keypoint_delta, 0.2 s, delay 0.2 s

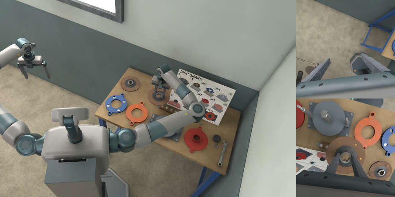R 190 1303 1009, 0 100 1, -94 0 34, 46. L -628 1172 1010, 0 100 0, 100 0 9, 128. Base. Camera 1442, 7 80 60, 100 -8 0

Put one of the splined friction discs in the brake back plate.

R533499383484500502515500497 L500500500 B500500500
